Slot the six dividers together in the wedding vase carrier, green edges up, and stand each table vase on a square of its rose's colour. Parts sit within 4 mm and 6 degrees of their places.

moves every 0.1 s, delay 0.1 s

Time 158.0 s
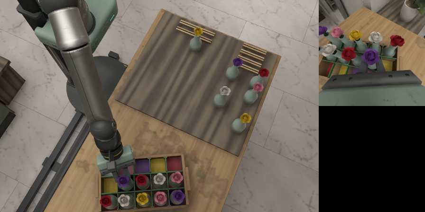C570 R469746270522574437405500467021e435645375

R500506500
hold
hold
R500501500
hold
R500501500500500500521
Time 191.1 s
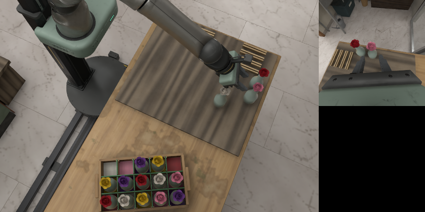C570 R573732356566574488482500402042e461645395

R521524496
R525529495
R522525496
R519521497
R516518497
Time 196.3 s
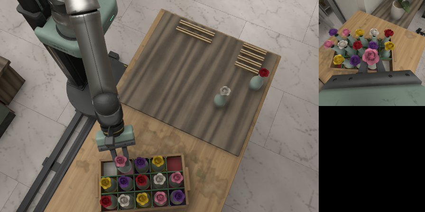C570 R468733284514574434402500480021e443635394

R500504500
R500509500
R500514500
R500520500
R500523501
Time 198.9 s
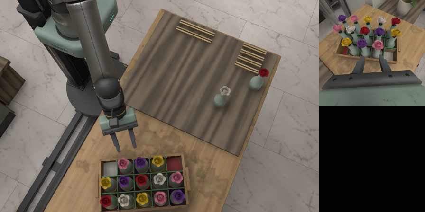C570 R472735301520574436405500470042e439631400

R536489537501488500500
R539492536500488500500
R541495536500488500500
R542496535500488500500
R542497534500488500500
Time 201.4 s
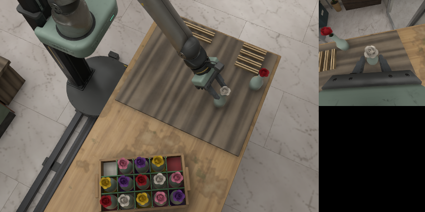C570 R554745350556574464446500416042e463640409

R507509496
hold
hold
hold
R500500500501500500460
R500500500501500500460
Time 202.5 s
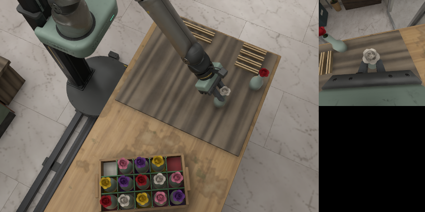C570 R557748349556574464446501416021e466644406

R485480500500501500500
R470477501500503500500
R458480501500504500500
R451483501500504500500
R450485501500503501500
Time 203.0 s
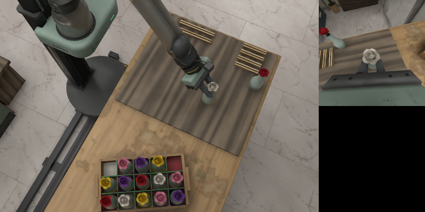C570 R541738349555574461442501419021e456636409

R451486501500503501500
R450485500500504500500
R449486500500504500500
R451488500500504500500
R462490498500503500500
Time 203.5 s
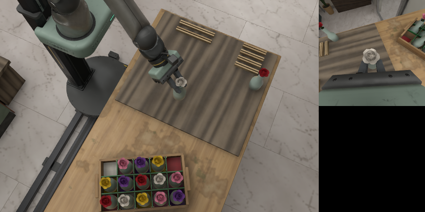C570 R514731350552574458437500423021e434625415

R473493497500502501500
R478495496500502501500
R478495496500502500500
R480495496500502500500
R484496496500502500500
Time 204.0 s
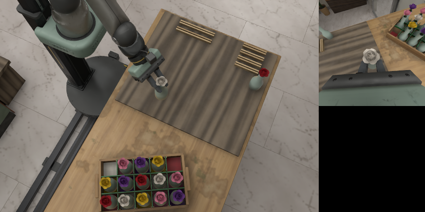C570 R499727348550574455433500426021e421622419

R487497495
R488497495500501500500
R488498495501501500500
R488498495501501500500
R486497494
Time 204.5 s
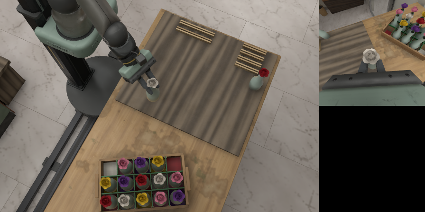C570 R492726346548575454431500427021e416621420

R487497495500501499500
R484497491500502499500
R478495484500503500500
R473495480500503500500
R471496475500503500500
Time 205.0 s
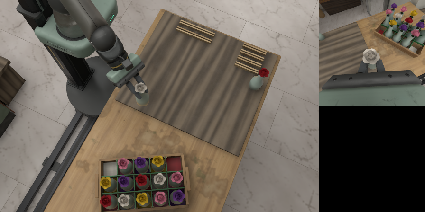C570 R482724340547574453429501430021e408621419

R470497466499504500500
R472498458499505500500
R475499454500505500500
R478501452500505500500
R481503451500505500500
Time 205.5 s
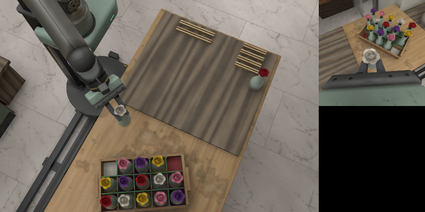C570 R467723319544574449424501436021e398624409

R483504451500504501500
R484505451500504501500
R484507452499504500500
R484511453499504500500
R487514463500504500500
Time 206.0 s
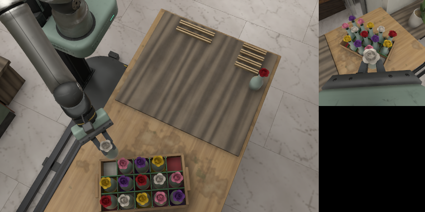C570 R457726292539575446419500441021e396632391

R493518479
R497514492
R499506497
hold
hold
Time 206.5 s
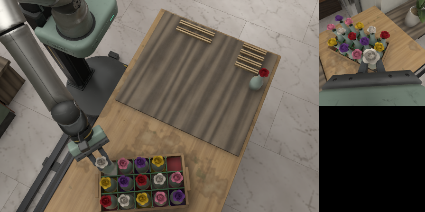C570 R454733283537575445417500444021e396638381

R501502501
R501505501
R501510501
R500516500
R500522500
R500524501
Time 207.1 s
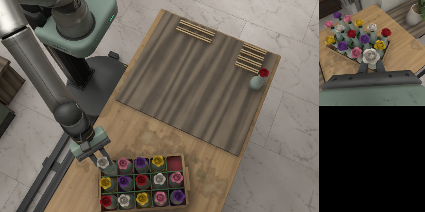C570 R454738284537575445417500444021e397639379

R500521501
R500516500
R500510500
R500506500
R500502500
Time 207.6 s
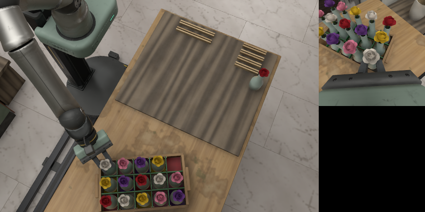C570 R454748284538575445417500444021e399643373

hold
hold
R500501500500500500521
hold
hold
hold
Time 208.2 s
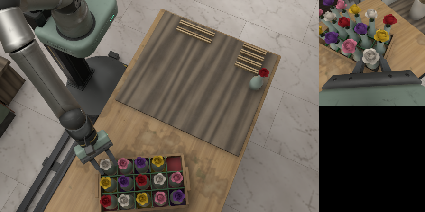C570 R454748284538575445417500444042e399643373

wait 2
R495490507
R491481514
R489474520500499500500
R493472524500497500500
R502471531500495500500
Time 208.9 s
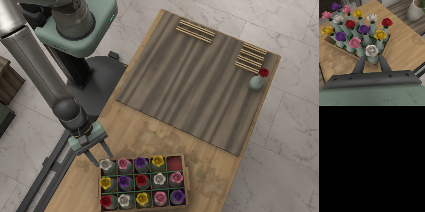C570 R451740291538575445418500443042e395638380

R514472536500494500500
R526478537500493500500
R535485536500493500500
R541491532501493500500
R544494530501493500500
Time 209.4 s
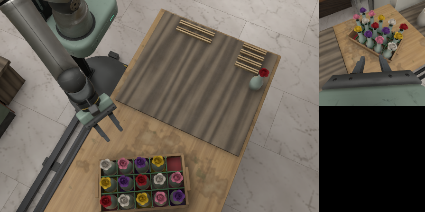C570 R463728310544575450425499434042e393629396

R545497529500493500500
R546499527500494500500
R547500526500494499500
R547500525500493499500
R546501526500493500500
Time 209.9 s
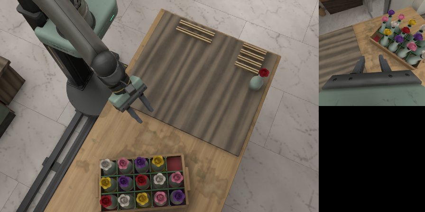C570 R488726325550574456434500425042e407626400

R546501526500494500500
R546500526500494500500
R546500526500494500500
R546501526500494500500
R546500526500494500500
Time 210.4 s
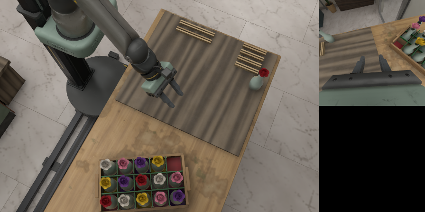C570 R514727339555575462443500418042e423626402

R546500526500494500500
R546501526500493500500
R546501526500493500500
R545500526500494500500
R546500527500494499500
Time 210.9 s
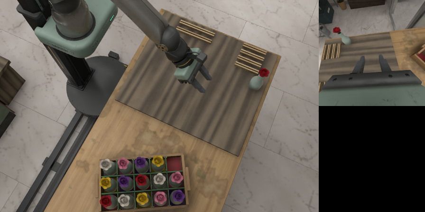C570 R540727353559575469454500411042e439630404

R546502526500494499500
R546503524500494500500
R547503524500494500500
R546504523500494500500
R544507520500495499500
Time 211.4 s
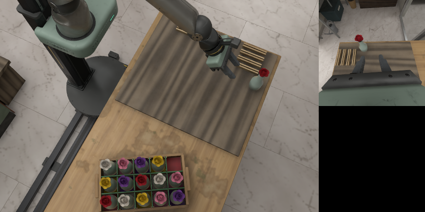C570 R566728366562575476464500407042e455636406

R535509513500496499500
R524509507500497500500
R511505503
R503502501
hold
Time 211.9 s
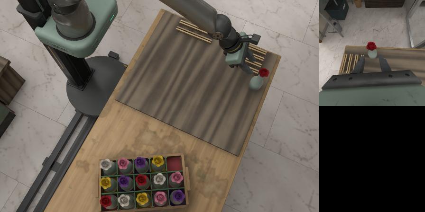C570 R580732372563575480470500405042e466644405

hold
R510511496
R520523493
R524530492
R523526494
